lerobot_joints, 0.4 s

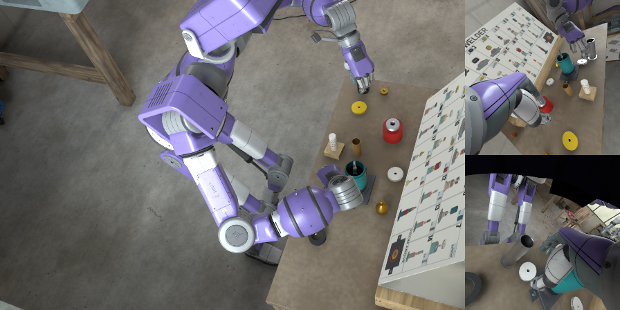R joints 58 38 -43 98 90 -94 -91, 379 -117 75, 1 11 -99, -66 74 8, 64, tips 15 7 124, 24 86 126, 6 86 125, -10 40 66. L joints 33 56 -10 137 63 -76 2, 383 187 183, 0 1 -100, -71 70 1, 13, tips 15 -27 124, 15 -67 126, 7 -43 74, -10 -40 66. Torso joints 432. Base. Camera 709 -817 1527, -38 42 -82, 91 35 -23
{"right_j1.pos": 57.6, "right_j2.pos": 37.9, "right_j3.pos": -43.1, "right_j4.pos": 98.0, "right_j5.pos": 90.0, "right_j6.pos": -93.6, "right_j7.pos": -90.6, "right_grip.pos": 66, "right_thumb_x.pos": 15.0, "right_thumb_y.pos": 7.5, "right_thumb_z.pos": 124.4, "right_index_x.pos": 23.9, "right_index_y.pos": 86.1, "right_index_z.pos": 125.7, "right_middle_x.pos": 6.2, "right_middle_y.pos": 85.9, "right_middle_z.pos": 125.2, "right_ring_x.pos": -10.0, "right_ring_y.pos": 40.4, "right_ring_z.pos": 65.9, "left_j1.pos": 32.5, "left_j2.pos": 56.0, "left_j3.pos": -10.4, "left_j4.pos": 136.6, "left_j5.pos": 62.6, "left_j6.pos": -75.7, "left_j7.pos": 1.7, "left_grip.pos": 14, "left_thumb_x.pos": 15.1, "left_thumb_y.pos": -26.9, "left_thumb_z.pos": 124.3, "left_index_x.pos": 15.1, "left_index_y.pos": -67.1, "left_index_z.pos": 125.7, "left_middle_x.pos": 6.7, "left_middle_y.pos": -43.4, "left_middle_z.pos": 73.6, "left_ring_x.pos": -10.0, "left_ring_y.pos": -40.4, "left_ring_z.pos": 66.0, "t1.pos": 431.6, "forward.pos": 0.0, "left.pos": 0.0, "turn_left.pos": 0.0}

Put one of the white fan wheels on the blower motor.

{"right_j1.pos": 58.2, "right_j2.pos": 35.8, "right_j3.pos": -45.4, "right_j4.pos": 93.1, "right_j5.pos": 88.8, "right_j6.pos": -95.0, "right_j7.pos": -97.9, "right_grip.pos": 66, "right_thumb_x.pos": 15.1, "right_thumb_y.pos": 7.4, "right_thumb_z.pos": 124.4, "right_index_x.pos": 23.9, "right_index_y.pos": 86.2, "right_index_z.pos": 125.7, "right_middle_x.pos": 6.2, "right_middle_y.pos": 86.1, "right_middle_z.pos": 125.3, "right_ring_x.pos": -10.0, "right_ring_y.pos": 40.4, "right_ring_z.pos": 65.6, "left_j1.pos": 32.5, "left_j2.pos": 56.0, "left_j3.pos": -10.4, "left_j4.pos": 136.5, "left_j5.pos": 62.6, "left_j6.pos": -75.7, "left_j7.pos": 1.7, "left_grip.pos": 14, "left_thumb_x.pos": 14.4, "left_thumb_y.pos": -26.2, "left_thumb_z.pos": 124.4, "left_index_x.pos": 15.0, "left_index_y.pos": -66.8, "left_index_z.pos": 125.7, "left_middle_x.pos": 6.6, "left_middle_y.pos": -43.5, "left_middle_z.pos": 73.5, "left_ring_x.pos": -10.0, "left_ring_y.pos": -40.1, "left_ring_z.pos": 65.5, "t1.pos": 431.6, "forward.pos": -0.1, "left.pos": 0.2, "turn_left.pos": 0.0}
